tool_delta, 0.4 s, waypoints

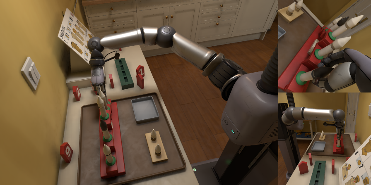R -193 526 577, 0 100 1, -2 1 -100, 19, tips 12 23 105, 21 55 106, 5 55 105, -8 35 47. Base. Camera 666, -4 68 73, 100 6 0

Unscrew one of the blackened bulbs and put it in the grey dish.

R502499499500500609512t501495500i500508500m500507500r500499505 B500500500
